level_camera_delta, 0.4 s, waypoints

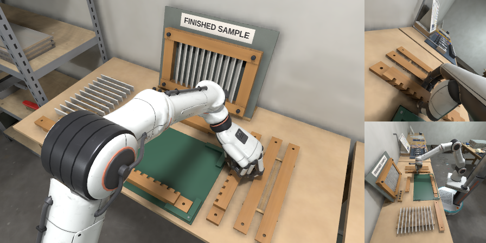R 191 708 481, 0 100 0, 86 0 -50, 35, tips 22 40 175, 33 96 177, 9 96 177, -14 57 91, -30 56 82. Base. Camera 736, 0 71 70, 100 0 0

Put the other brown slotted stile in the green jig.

R501494500500500500484t502525493i498487497m500486495r500500494l501501495
